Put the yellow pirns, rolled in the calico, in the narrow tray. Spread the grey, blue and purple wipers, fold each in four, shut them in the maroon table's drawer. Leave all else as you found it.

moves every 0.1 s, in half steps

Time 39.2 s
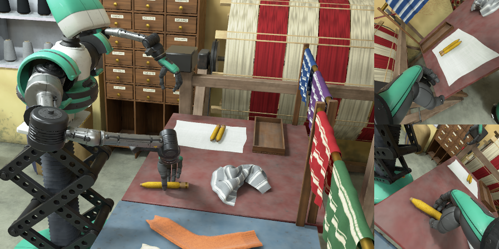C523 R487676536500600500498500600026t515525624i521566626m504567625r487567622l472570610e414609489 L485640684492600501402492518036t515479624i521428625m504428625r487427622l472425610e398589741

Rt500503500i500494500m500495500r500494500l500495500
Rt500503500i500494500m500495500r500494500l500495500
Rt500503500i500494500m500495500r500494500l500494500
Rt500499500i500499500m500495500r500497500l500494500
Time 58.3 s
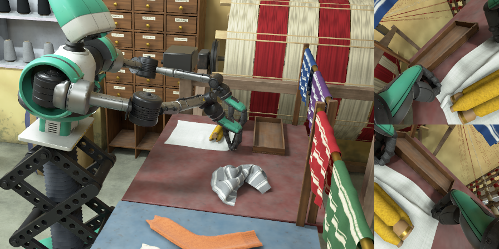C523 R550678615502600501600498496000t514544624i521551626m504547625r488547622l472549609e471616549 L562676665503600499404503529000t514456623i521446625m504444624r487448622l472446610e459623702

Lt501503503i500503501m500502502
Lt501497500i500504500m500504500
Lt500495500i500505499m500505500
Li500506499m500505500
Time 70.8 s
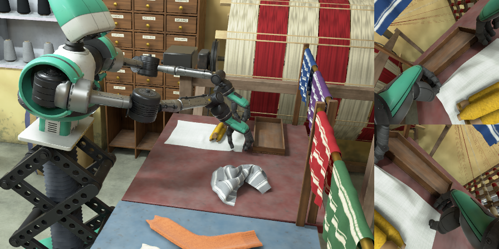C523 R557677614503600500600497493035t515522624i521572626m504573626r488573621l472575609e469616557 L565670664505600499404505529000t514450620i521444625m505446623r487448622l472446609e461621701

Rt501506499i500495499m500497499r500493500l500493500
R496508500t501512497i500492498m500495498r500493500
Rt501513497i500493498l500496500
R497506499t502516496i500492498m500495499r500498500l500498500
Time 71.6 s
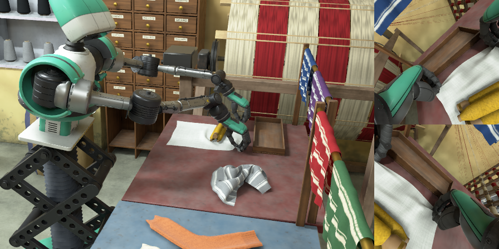C523 R556678614504600500600496492001t517544619i521557623m504563623r488563621l472565609e470616555 L566670664505600499404505529000t514450620i521444625m505446623r487448622l472446609e461621701

R496500500t500504500i500496500m500496500r500496500l501496500
R494500501
Rt500505499i500494499m500497500r500497500l500497500
R496502500t500506498i500493498m500497500r500497500l500497500
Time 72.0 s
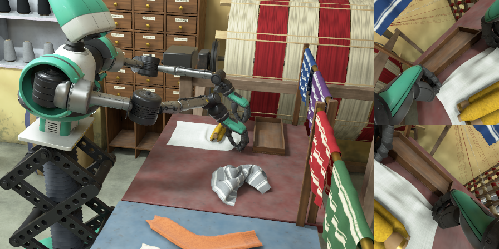C523 R555678614504600500600496492000t517546620i521557624m504559623r488559621l472561609e470616554 L566670664505600499404505529000t514450620i521444625m505446623r487448622l472446609e461621701

Rt500506498m500497500r500497500l500497500
Ri499493498m500497500r500497500l500497500
Rt500504499
Rt501502500i499494499r500498500l500498500
Rt501500500i500495499r500498500l500498500
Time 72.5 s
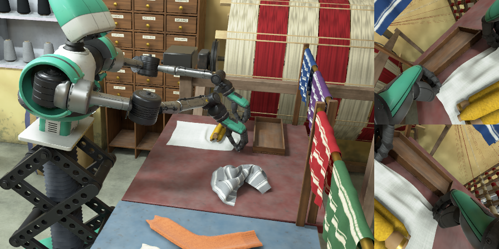C523 R554678614504600500600496492000t515546620i521556624m504556623r488555622l472557609e470617554 L565670664505600499404505529000t514450620i521444625m505446623r487448622l472446609e461621701

Rt500498501i500497500m500500501r500498500l500498500
Rt500496502i500499500r500498500l500498500
Rt500495502i500500501m500501501
Rt500495502
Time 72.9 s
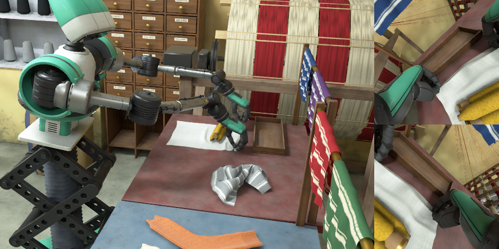C523 R554678614504600500600496492000t515543622i521554624m504556624r488553622l472555609e470616554 L565670664505600499404505529000t514450620i521444625m505446623r487448622l472446609e461621701

Ri500501501r500499500l500499500
Rt500497501
Rt500497501r500499500
Rt501499501i500501500
Rt501506499i500497499m500498500
Rt502513495i500493497m500496499
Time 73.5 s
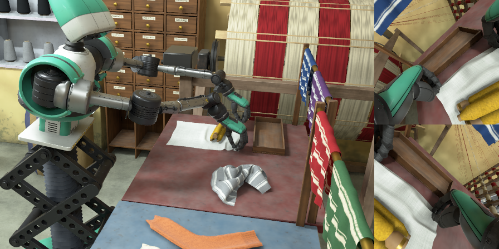C523 R554678614504600500600496492000t515542623i521553625m504556624r488552622l472554609e470616554 L565670664505600499404505529000t514450620i521444625m505446623r487448622l472446609e461621701

Rt502517493i500491496m500495498r500499500l500499500
Ri499491497m500496499
hold
Rr500499500l500499500
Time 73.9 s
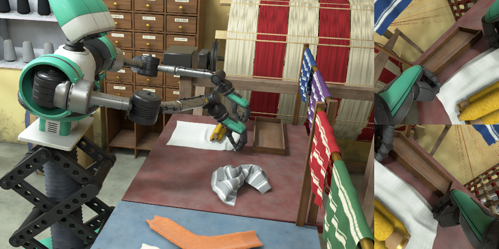C523 R554678615504600500600496492000t513546621i520553625m504553624r488551622l472553609e470616554 L565670664505600499404505529000t514450620i521444625m505446623r487448622l472446609e461621701

Rm501497499r500499500
Rt504512495i500491496r500499500l500499500
Rt502496503i501497500m500497501r500496500l501496500
Ri500497501
R500502500t501498503m500497501
R500502500t501502501i500495499m500495500l500499500 L500500500
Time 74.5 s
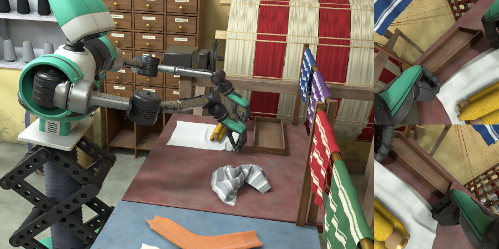C523 R554678614504600500600496492000t514543624i521552626m504551625r487547622l473549609e470616554 L565670664505600499404505529000t514450620i521444625m505446623r487448622l472446609e461621701

R500500500t501503501e503492501
R500496500t501504500i500496499m500499500
R500494500t502510496i499492497m501497498
R500490500t503521492i498487494m501492496
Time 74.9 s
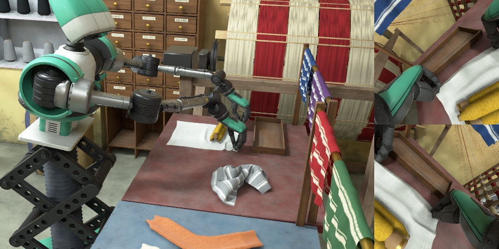C523 R555677614504600500600496492000t514544625i522550626m504550626r488547622l472549609e470615554 L566671664505600499404505529000t514450620i521444625m505446623r487448622l472446609e461621701

R500486500t503525490i497485494m501491496
R500484500
R499486498i496489495
R499488498i495492496
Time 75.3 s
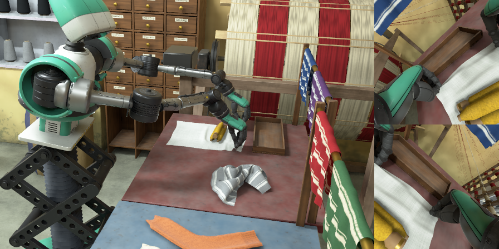C523 R555674614504600500600496492000t514548624i525545624m504550627r488547622l472549609e471614553 L565670664505600499404505529000t514450620i521444625m505446623r487448622l472446609e461621701

R500488500m500491495
hold
hold
Rt501496501i496502501m501499499r500502500l500501500
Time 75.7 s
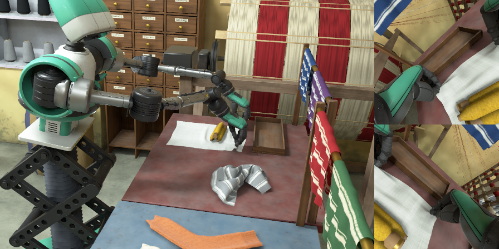C523 R555673614504600500600496492000t514550623i525546624m503549626r488547622l472549609e471613553 L565670664505600499404505529000t514450620i521444625m505446623r487448622l472446609e461621701

Rt501493501i496504501m501502499r500504500l500504500
Ri497503501
Rt501494500i500502500
R500498500t501496500i501500500
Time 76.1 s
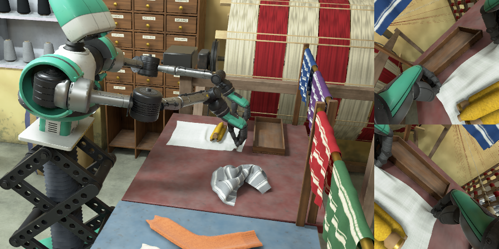C523 R555673614504600500600496492000t513548623i522550626m503551626r488550622l472553609e471613553 L566671664505600499404505529000t514450620i521444625m505446623r487448622l472446609e461621701

hold
Ri501502501
Rt501498500
Rt500498500m499501501
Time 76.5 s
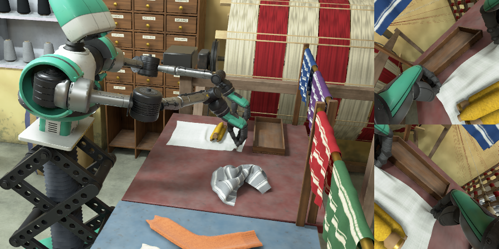C523 R555673614504600500600496492000t513547622i523549625m503551625r488551622l472553609e471613553 L566671664505600499404505529000t514450620i521444625m505446623r487448622l472446609e461621701

hold
Rt500498500
Rt500498500i501502500
Ri501502501
Ri502502501m499501500
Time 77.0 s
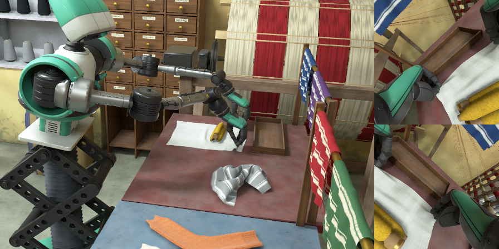C523 R555673614504600500600496492000t512546621i523550625m502551626r488551622l472553609e471613553 L566671664505600499404505529000t514450620i521444625m505446623r487448622l472446609e461621701

Rt500492502i501507502m500506501r499506501l499506501
Rt499478503i502517503m499518502r500514501l498514501
Rt500469502i500528501m499523501r500524501l499523501
Rt501474500i500524500m500522499r501525500l501522499
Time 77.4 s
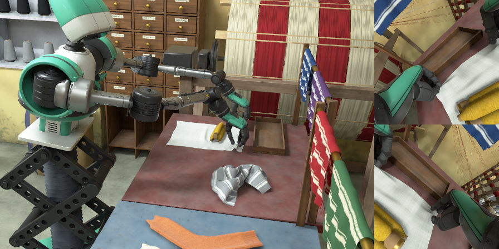C523 R555673614504600500600496492022t512528624i525564629m501566628r487564623l471566611e471613553 L566671664505600499404505529000t514450620i521444625m505446623r487448622l472446609e461621701

Ri499516497m502514498r500516499
Rt501494500i498507498m501507499l502508499
Rt501499501i498503499m501502500
Rm501500500
